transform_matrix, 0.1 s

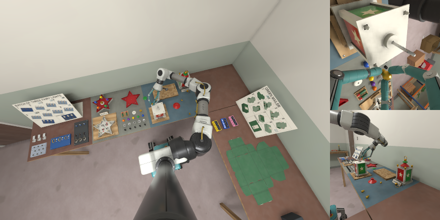R 485 -28 196, -50 49 -71, -49 51 70, 16, tips 0 -13 199, 13 6 199, -14 7 199. Base. Camera 40 -22 1142, 34 -10 -93, -28 -96 0
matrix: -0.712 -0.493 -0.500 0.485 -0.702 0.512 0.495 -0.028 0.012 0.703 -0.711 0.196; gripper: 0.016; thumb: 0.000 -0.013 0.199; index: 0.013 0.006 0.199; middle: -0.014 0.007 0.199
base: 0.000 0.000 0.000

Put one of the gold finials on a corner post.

matrix: -0.715 -0.493 -0.496 0.485 -0.700 0.510 0.501 -0.027 0.006 0.705 -0.709 0.185; gripper: 0.001; thumb: 0.000 -0.012 0.199; index: 0.006 0.005 0.197; middle: -0.007 0.004 0.197
